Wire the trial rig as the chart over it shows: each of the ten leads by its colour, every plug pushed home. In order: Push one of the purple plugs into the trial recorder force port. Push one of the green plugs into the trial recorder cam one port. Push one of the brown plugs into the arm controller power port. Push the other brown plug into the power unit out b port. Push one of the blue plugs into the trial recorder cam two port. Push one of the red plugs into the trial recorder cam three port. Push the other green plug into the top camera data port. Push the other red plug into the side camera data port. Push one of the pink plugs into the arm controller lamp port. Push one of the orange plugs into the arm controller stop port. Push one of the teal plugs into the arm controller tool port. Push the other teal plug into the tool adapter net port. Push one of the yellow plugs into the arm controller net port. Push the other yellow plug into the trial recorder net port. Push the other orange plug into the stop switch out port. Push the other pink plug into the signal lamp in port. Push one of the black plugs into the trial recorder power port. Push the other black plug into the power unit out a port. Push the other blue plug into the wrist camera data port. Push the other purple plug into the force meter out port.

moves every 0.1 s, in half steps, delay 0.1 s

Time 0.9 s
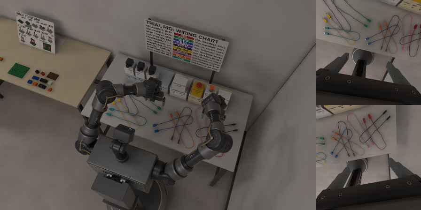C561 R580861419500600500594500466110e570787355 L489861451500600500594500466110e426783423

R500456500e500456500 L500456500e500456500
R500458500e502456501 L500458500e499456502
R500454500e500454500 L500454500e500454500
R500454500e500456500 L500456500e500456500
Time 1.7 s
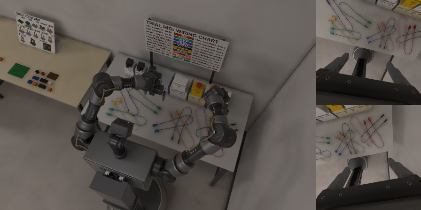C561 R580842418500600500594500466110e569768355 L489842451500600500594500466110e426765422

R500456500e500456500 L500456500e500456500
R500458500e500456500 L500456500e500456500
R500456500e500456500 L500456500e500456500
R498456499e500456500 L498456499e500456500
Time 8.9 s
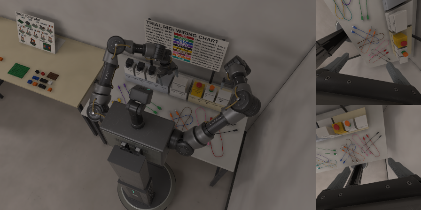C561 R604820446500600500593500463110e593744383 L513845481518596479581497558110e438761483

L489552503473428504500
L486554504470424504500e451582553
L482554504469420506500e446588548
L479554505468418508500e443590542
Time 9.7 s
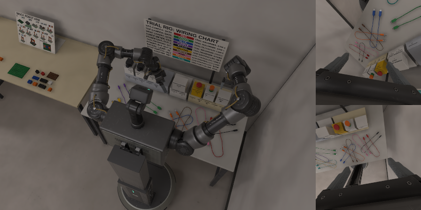C561 R604820447500600500593500463110e593744383 L506867483540587471482538591110e418794501

L459558512458410514500e431590506
L456558515458410514500e429586500
L451558514458410514500e430584494
L445558513458408514500e424580486
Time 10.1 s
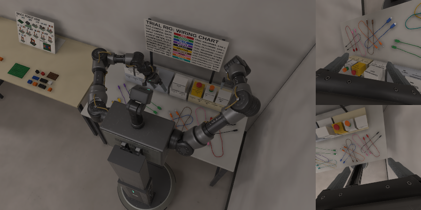C561 R604820447500600500593500463110e593744383 L497879486549583475430555546110e404813503

L440558513458410514500e425576479
L438556514460410515500e428572474
L433554514460412515500e428564470
L429554514461412513500e428556465
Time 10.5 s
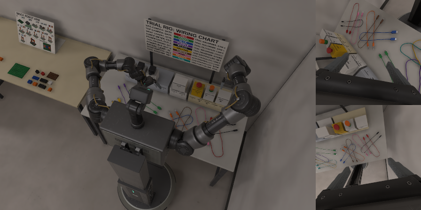C561 R604820447500600500593500463110e593744383 L485891489554583485416550478110e388828500

L425552512464414512500e432548463
L422550510466414511500e431542460
L421546507469418511500e436536458
L420540504472422510500e439530458
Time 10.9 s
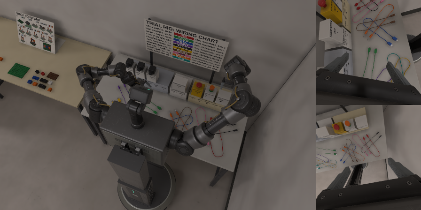C561 R604820447500600500593500463110e593744383 L469902492553585497445531423110e373839492

L420538504475424509500e442524457
L421536503477426508500e443520458
L422530501480432507500e447512460
L424526502483436507500e452508462
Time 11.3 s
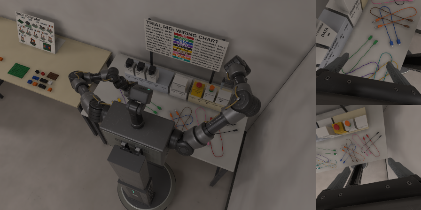C561 R604820446500600500593500463110e593744383 L453909492546588508492513401110e361844483

L428522499486440504500e458502464
L433520498487444502500e460500465
L437514498489448503500e464498469
L442512498492454502500e472498471
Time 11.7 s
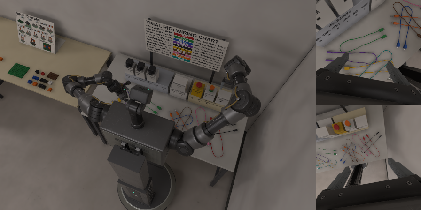C561 R604820446500600500593500463110e593744383 L438914492538591517533503406110e352845475

L447510496494460503500e472496476
L455508496496466503500e477494479
L460506499496470503500e480494482
L467504498497474501500e485496485
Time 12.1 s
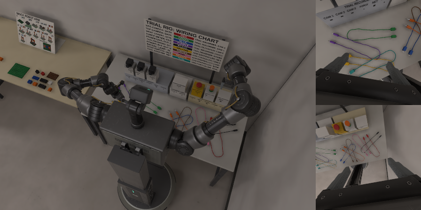C561 R604820446500600500593500463110e593744383 L428915492531592523558501418110e346844470

L474502497497480501500
L481500497499486502500
L488500500500492500500
L496502500500496500500
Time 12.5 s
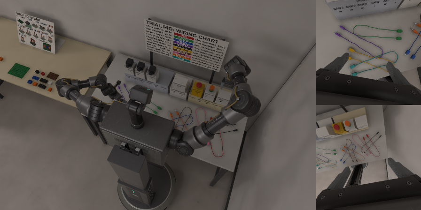C561 R604820446500600500593500463110e593744383 L422916492527593526568500427110e343843468

hold
L500500500
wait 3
R505502496
R514506487500504500500
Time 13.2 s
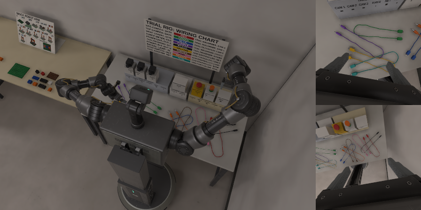C561 R604820446500600500593500463110e593744383 L422916492527593526569500428110e343843467

R527514476500508500500
R541524463502510501500
R551534448502514501500
R558544436501516503500e540528444
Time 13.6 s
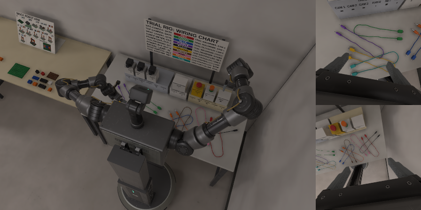C561 R609822442500600501591500459110e597746379 L422916492527593526569500428110e343843467

R560558423500518504500e543534437
R558572415499520506500e548546428
R549588410501520507500e551560423
R538602405500520509500e551572419
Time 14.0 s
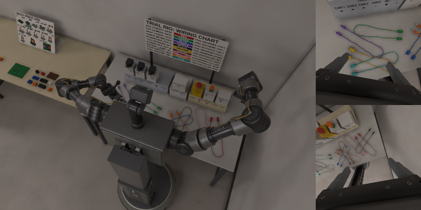C561 R621834427497600501585503448110e606753366 L422916492527593526569500428110e343843467

R522618401498520512500e552586417
R503630403497516514500e548598421
R485642410499512515500e541610420
R470644425502506513500e533618427
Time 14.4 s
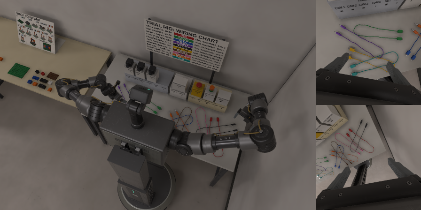C561 R625862405487599502576511436110e618777345 L422916492527593526569500428110e343843467

R461642442506498506500e526624432
R463630468511488497500e517622443
R462616495516478491500e509620462
R454604518517472489500e509616480
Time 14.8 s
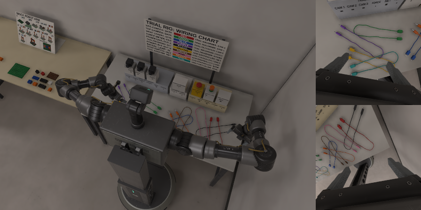C561 R619887395484598506577516438110e622796335 L422916492527593526569500428110e343843467

R440594538518468487500e506612501
R432582554519466485500e503606520
R426570564519466485500e501600535
R426550573519464485500e501586544
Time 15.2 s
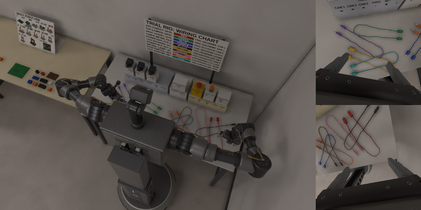C561 R606909404490598517591515462110e623824336 L422916492527593526569500428110e343843467

R426538573519464485500e498576554
R428526570519466485500e497562555
R435514565517470486500e499548556
R443506558516474488500e496540553
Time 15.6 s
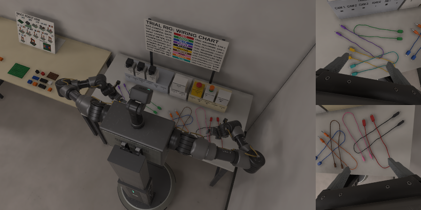C561 R593916417495596527598510485110e623836345 L422916492527593526569500428110e343843467

R454502548513478489500e496532545
R461500538512480491500e496522537
R471498528508486493500e498514529
R482498515505492496500
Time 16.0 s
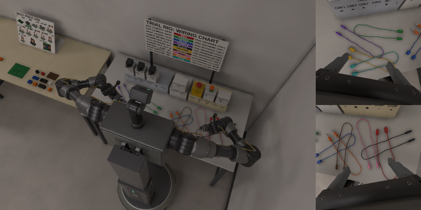C561 R583917427497594535600502503110e622843355 L422916492527593526569500428110e343843467

R492498507
hold
hold
hold
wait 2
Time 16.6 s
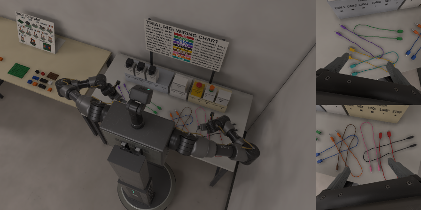C561 R580916429498593537600500506110e622844357 L422916492527593526569500428110e343843467

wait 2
L499500502500498500500
L498502504500496500497
L499502506500496500500
L499502506500496500496
L499502506501494498500
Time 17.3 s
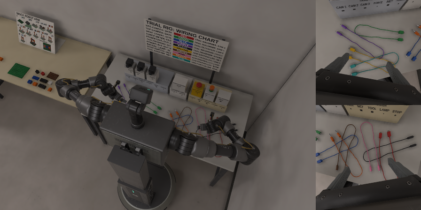C561 R580916429498593537600500506110e622844357 L422916493527593526571500429106e343843468

L499504506501494498500
L498504508500494500500
L500504509500494500497
L500502509500494500500
